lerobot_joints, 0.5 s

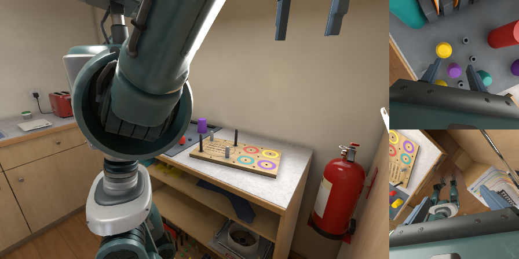R joints 157 39 -121 94 -40 105 -133, 360 -209 1374, 0 0 -100, 0 -100 0, 110. L joints 35 119 -83 123 62 -45 113, 175 577 950, 1 32 -95, 100 -4 0, 58. Torso joints 488. Base. Camera 53 -533 1341, 26 89 -37, 96 -29 -2
{"right_j1.pos": 157.3, "right_j2.pos": 39.0, "right_j3.pos": -120.5, "right_j4.pos": 93.9, "right_j5.pos": -40.4, "right_j6.pos": 104.7, "right_j7.pos": -132.7, "right_grip.pos": 100, "left_j1.pos": 35.1, "left_j2.pos": 119.3, "left_j3.pos": -83.3, "left_j4.pos": 122.7, "left_j5.pos": 62.3, "left_j6.pos": -45.1, "left_j7.pos": 112.7, "left_grip.pos": 52, "t1.pos": 487.7, "forward.pos": 0.0, "left.pos": 0.0, "turn_left.pos": 0.0}

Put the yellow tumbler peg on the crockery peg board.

{"right_j1.pos": 157.3, "right_j2.pos": 39.0, "right_j3.pos": -120.5, "right_j4.pos": 93.9, "right_j5.pos": -40.4, "right_j6.pos": 104.7, "right_j7.pos": -132.7, "right_grip.pos": 100, "left_j1.pos": 34.8, "left_j2.pos": 119.4, "left_j3.pos": -89.7, "left_j4.pos": 116.5, "left_j5.pos": 59.5, "left_j6.pos": -38.5, "left_j7.pos": 114.7, "left_grip.pos": 52, "t1.pos": 487.7, "forward.pos": -0.1, "left.pos": 0.0, "turn_left.pos": 0.0}
